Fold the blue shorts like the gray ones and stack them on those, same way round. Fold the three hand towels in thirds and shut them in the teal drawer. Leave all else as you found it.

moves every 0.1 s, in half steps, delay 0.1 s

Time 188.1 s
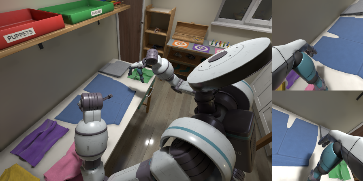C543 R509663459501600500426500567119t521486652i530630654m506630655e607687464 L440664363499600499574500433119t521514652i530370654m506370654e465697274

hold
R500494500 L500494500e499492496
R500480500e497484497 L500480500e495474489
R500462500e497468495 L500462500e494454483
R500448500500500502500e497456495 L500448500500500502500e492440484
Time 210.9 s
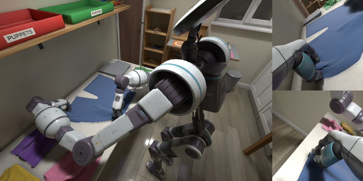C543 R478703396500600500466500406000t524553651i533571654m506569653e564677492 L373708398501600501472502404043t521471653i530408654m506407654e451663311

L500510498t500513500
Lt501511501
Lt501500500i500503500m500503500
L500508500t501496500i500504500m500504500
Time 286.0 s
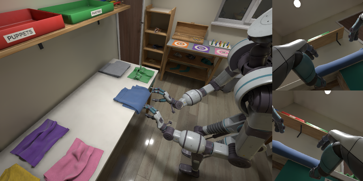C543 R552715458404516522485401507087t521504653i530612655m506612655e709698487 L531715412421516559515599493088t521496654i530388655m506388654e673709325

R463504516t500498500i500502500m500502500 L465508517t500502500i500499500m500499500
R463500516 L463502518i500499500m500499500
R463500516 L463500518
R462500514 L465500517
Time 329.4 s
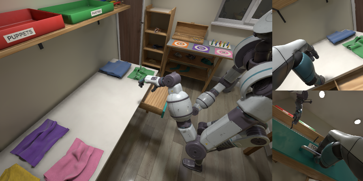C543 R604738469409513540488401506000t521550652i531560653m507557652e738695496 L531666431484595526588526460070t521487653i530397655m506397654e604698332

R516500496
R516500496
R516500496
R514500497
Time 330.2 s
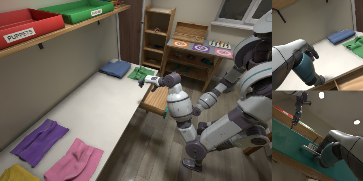C543 R609738467409513540488401506000t521550652i531560653m507557652e741695496 L531666431484595526588526460070t521487653i530397655m506397654e604698332

R516500496
R516500496
R516500496
R516500496
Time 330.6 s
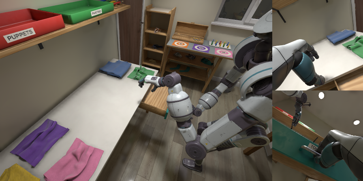C543 R611738466409513540488401506000t521550652i531560653m507557652e742694496 L531666431484595526588526460070t521487653i530397655m506397654e604698332

R516500496
R516500496
R516500496
R516500496
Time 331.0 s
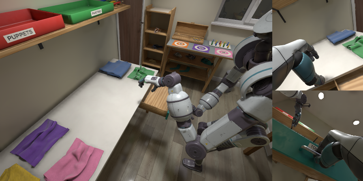C543 R613738465409513540488401506000t521550652i531560653m507557652e743694496 L531666431484595526588526460070t521487653i530397655m506397654e604698332

R516500496
R516500496
R516500496
R516500496
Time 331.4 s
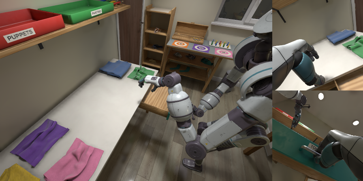C543 R615738464409513540488401506000t521550652i531560653m507557652e744693496 L531666431484595526588526460070t521487653i530397655m506397654e604698332

R516500496
R516500496
R516500496
R516500496
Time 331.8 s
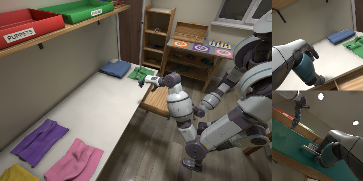C543 R618738463409513540488401506000t521550652i531560653m507557652e746693496 L531666431484595526588526460070t521487653i530397655m506397654e604698332

R516500496
R516500496
R516500496
R514500497
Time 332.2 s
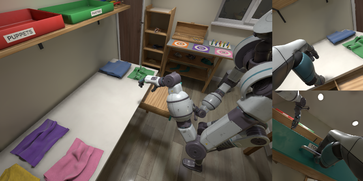C543 R620738462409513540488401506000t521550652i531560653m507557652e747692495 L531666431484595526588526460070t521487653i530397655m506397654e604698332

R512500497
hold
hold
hold
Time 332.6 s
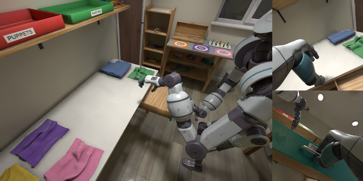C543 R622738462409513540488401506000t521550652i531560653m507557652e748692495 L531666431484595526588526460070t521487653i530397655m506397654e604698332

R500500500500500500500
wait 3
R500500500500500500500t505532485
hold
Ri498480490
Rt505531485i498481490
Rt503525489i499485493m500496498
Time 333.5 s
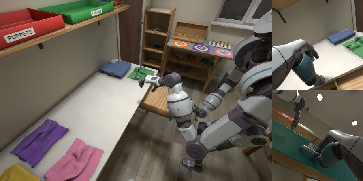C543 R621738461409513540489401507000t520550652i530561653m507557652e748692495 L531666431484595526588526460070t521487653i530397655m506397654e604698332

Rt501508496i501495498m499499499
Rt499497500i500503501m499502501
hold
Rt498497500i498503501m500503501
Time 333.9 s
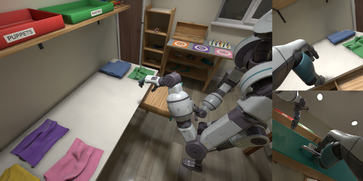C543 R621737462409513540489401507000t521548651i533563654m506558652e747692495 L531666431484595526588526460070t521487653i530397655m506397654e604698332

Rt499497500i499502500
Rt499497500m500502500
Rt499495500i500506500m500507500
Rt500495501i499509501m500512502
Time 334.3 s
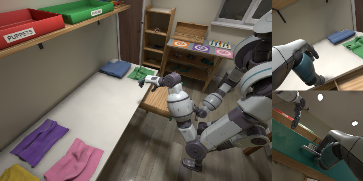C543 R621738462409513540489401506000t520544651i532565654m506561652e748692495 L531666431484595526588526460070t521487653i530397655m506397654e604698332

Rm500512502
Rt501498501i499506500
Rt501497501i499506500m500507501
hold
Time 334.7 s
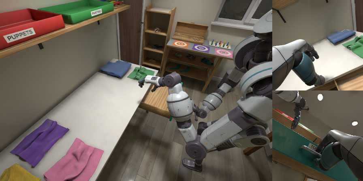C543 R621738461409513540489401506014t520540653i530574654m506574654e748692495 L531666431484595526588526460070t521487653i530397655m506397654e604698332

Rt501499500i499503500
hold
Rt501497500i500503500m500504500
hold
hold
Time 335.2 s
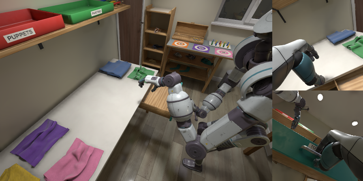C543 R621738461409513540489401506019t521538653i530578654m506578655e748692495 L531666431484595526588526460070t521487653i530397655m506397654e604698332

hold
Rt500496500i500504500m500504499
hold
Rm500503500
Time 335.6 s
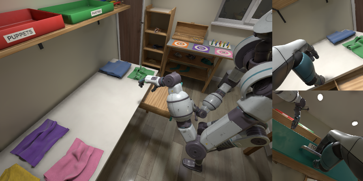C543 R621738461409513540489401506027t521534653i530582655m506583654e748692495 L531666431484595526588526460070t521487653i530397655m506397654e604698332

hold
Rt500496500i500504500m500503500
Rm500503500
hold
hold
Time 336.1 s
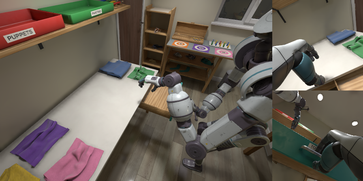C543 R622738461409513540489401506037t521529653i530587654m506587654e748692495 L531666431484595526588526460070t521487653i530397655m506397654e604698332

Rt500497500i500503500m500502500
Ri500503500
Ri500503500
Ri500503500
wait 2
R527498491501500498500t500498500i500503500m500503500 L499500502
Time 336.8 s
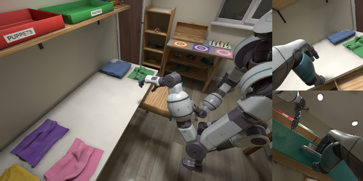C543 R622738461409513540489401506042t521527653i530590654m505589654e748692495 L531666431484595526588526460070t521487653i530397655m506397654e604698332

R550494485t500497500i500504500 L499500504t500499500
R553482491501500498500t500494500i500505500m500506500 L500500506i500501500m500501500
R536464505499500496500t500498500i500501500m500502500 L502500510t500498500i500502500m500502500
R524436521499500494500t500496500i500502500m500504500 L502502514t500497500m500501500
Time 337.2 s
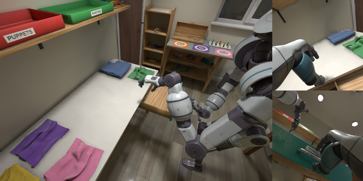C543 R629736460409514540487401505049t521524653i530594654m505592654e753689496 L531666432484595526588526460069t522487653i530397655m506397654e604698333

R519414532499500494500m500502500 L502504516t500487499i500508499m500504499
R518406539498500492500t500497500i500502500m500503500 L504504517t500498500i500503500m500503500
R516410539496500491500 L507504519t500498500i500502500m500501500
R507418544494498485500 L505504521t501489499i500508500m500505500
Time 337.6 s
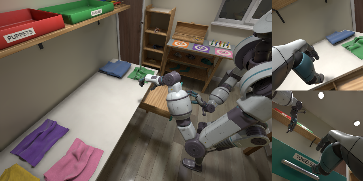C543 R634718466411521540480402508056t521520653i530596654m505596654e762674510 L532666435484595526588526460057t522480653i530403654m506401654e604699336

R496426549492494477500 L504506524t500501500i500501500m500502500
R479430557491492473500 L505510528i500499500
R464432563489492474500 L505512530
R451436568489494474500 L506512532
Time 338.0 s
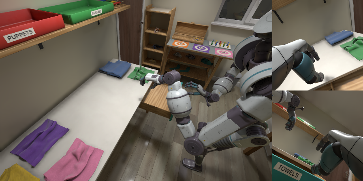C543 R633705475414536535466407512057t521519653i530597654m505597654e764660523 L533668440484595526588526460054t522478653i530405654m506403654e604699339

R444440570491494471500 L505512534t500501500
R436446574491492471500 L505514536
R432454575491492471500 L506514540
R432464575489494472500 L507514542
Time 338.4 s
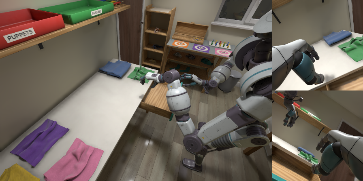C543 R620692492423558526445418517057t521519653i530597654m505597654e757636543 L534671448484595526588526460058t521481653i530403654m506403654e606700345

R434474575489494472500e456416553 L505516542
R438484574491494473500 L506516546498502499500e492496527
R438492574494496475500 L505514550495504497500e467484517
R439498575494498475500 L502518555493506496500e452476512
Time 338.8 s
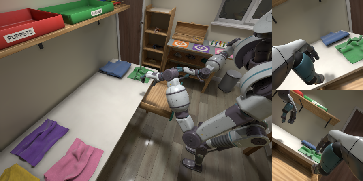C543 R607688506435574519429432519057t521519653i530597654m505597654e749622552 L535674457485596525588525459058t521481653i530403654m506403654e603699351

R435498576494498475500 L501518560493506496500e456474524
R433498579496498474500 L500518566493508496500e451468525
R431498577494498475500 L501518570493508496500e449466527
R431498576494498475500 L497520569493506496500e442460525
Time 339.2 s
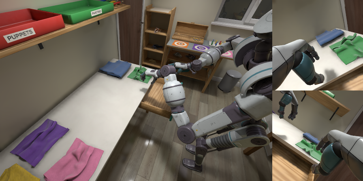C543 R596689520448584515419446520057t521519653i530597654m505597654e744620554 L535677468488597521587520454058t521481653i530403654m506403654e596694355

R430498574494498477500e454530508 L497522571493506496500e450462531
R430500572494498477500e451548502 L496524571493506498500e448456532
R429502570494498475500e441562496 L498526573495506495500e456460538
R428500566494496475500e428570494 L494526572495506495500e473468548
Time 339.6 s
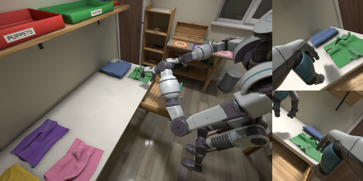C543 R583689535463592510410462521057t521519653i530597654m505597654e735626556 L535682482492599515585515450058t521481653i530403654m506403654e585686361

R427504560494496475500e417558497 L493528570493506496500
R427508554494498475500 L493532568493508496500
R428512549496498476500 L492536564493506496500
R428526543496498476500 L491540562491506496500
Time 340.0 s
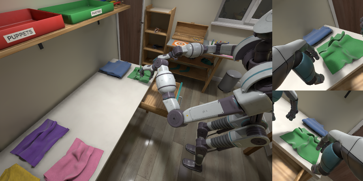C543 R567691549483598504404483521057t521519653i530597654m505597654e712639555 L533689498496600508583508445058t521481653i530403654m506403654e581679376

R429542539496500476500 L491546560491506496500
R442544531497502480500 L490540548493504498500
R458534523498502486500 L492532533493502498500
R480516511 L496514516
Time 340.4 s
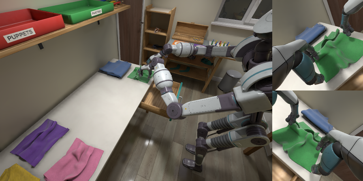C543 R554699556499600500402499521057t521519653i530597654m505597654e693645552 L531698509499600501581502442058t521481653i530403654m506403654e581676387

L501502506
R502500500 L504500499
hold
R500504500500500500500
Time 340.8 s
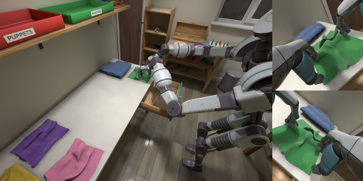C543 R553700557500600501402500521057t521519653i530597654m505597654e692646552 L532699510499600500581501442058t521481653i530403654m506403654e581676387

R498512499 L498510500
R497520497 L498520500
R499526494 L498526500
R499526494 L498524500
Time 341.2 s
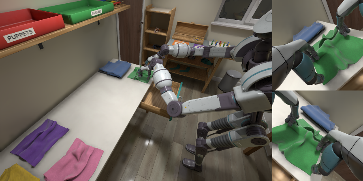C543 R552702557500600500402500521057t521519653i530597654m505597654e692647551 L531701510499600501581501442058t521481653i530403654m506403654e582676387

R499528494 L498524500
R499528494 L498526500
R499518496 Le499502494
L500506498
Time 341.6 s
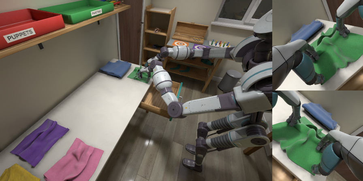C543 R552709556501600500402500521057t521519653i530597654m505597654e691650550 L531707511499600500581501441058t521481653i530403654m506403654e583678386

hold
R500500500
hold
R500504502 L500504502
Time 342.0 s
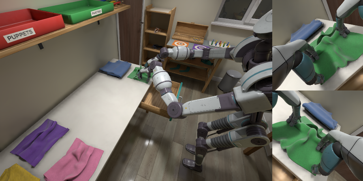C543 R552709555500600501402500521057t521519653i530597654m505597654e691650550 L531707510499600501581501442058t521481653i530403654m506403654e583677386

R500506500 L500506500
R500508500 L500508500
R500508500 L500508500
R500510500 L500510500
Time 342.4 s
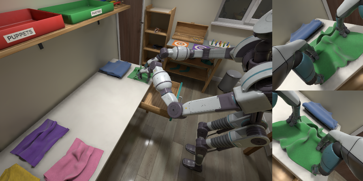C543 R552710556500600501402500521057t521519653i530597654m505597654e691650550 L531709510499600501581501442058t521481653i530403654m506403654e583678386

R500510500t501499500i500501500 L500512500
Rt501499501m501501501 L498512500
L498512500
R500512500i500501501
hold
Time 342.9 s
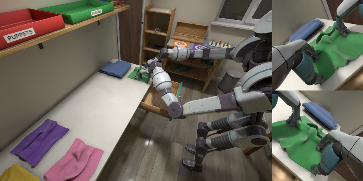C543 R552710556500600501402500521057t521520653i530597655m506597654e691650550 L531709510499600501581501442058t521481653i530403654m506403654e583678386

L500510500
Rt501498500 Lm500499501
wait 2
R500510498t501501500i500497499m500498500 Lt500498500i500502500m500502500
Rt501506500i500494499 Lt501492500i500504500
Rt501518498i500487498m500494499 Lt502478497i500514499m500507499
R500512500t502529494i500482497m500490498 Lt503465492i500522496m501512497
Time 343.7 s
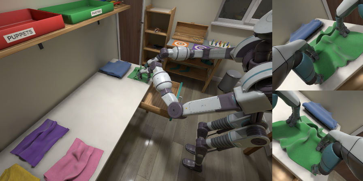C543 R552710556500600501402500521053t521521653i530593654m506596654e691650550 L531709510499600501581501442054t521479653i530405654m506404654e583678386

Rt503533491i499480495m500488497 Lt503465490i500523495m501514497
R498508500t502520494i500486497m500490498 L498510500500500500500t501480494m500511498
R500506500t500504500i500495500m500494501 Lt500498501i500505500m500507501
R500506500t499493504i500500502m500498502 Lt499507504i500499502m500503502
